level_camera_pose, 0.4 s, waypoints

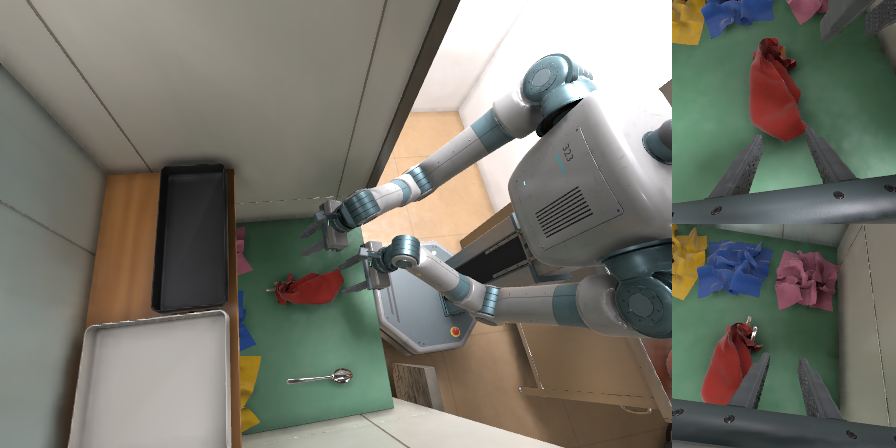R 17 920 336, -50 86 -7, -14 0 99, 44. L 144 994 253, -47 88 -6, -14 0 99, 66. Base. Camera 1850, 11 91 40, 99 -12 0
R504730334450586493486500599044 L536748313453588494486500599066 B500500500

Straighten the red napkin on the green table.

L535753317453588494486499599066
